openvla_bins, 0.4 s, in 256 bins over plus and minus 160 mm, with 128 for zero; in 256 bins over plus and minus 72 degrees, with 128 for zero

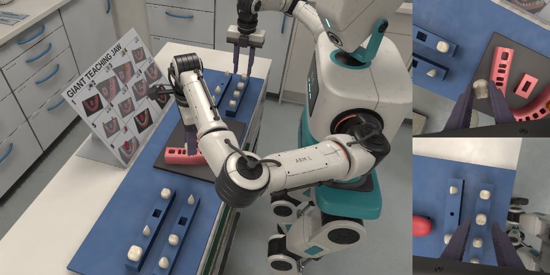R 139 -255 1227, -1 71 71, 95 23 -22, 41. L -45 25 918, 0 72 70, -26 -68 69, 30. Base. Camera 799, 0 -71 -70

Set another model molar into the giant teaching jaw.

128 128 128 128 128 128 81 132 114 162 128 145 144 0 128 128 128
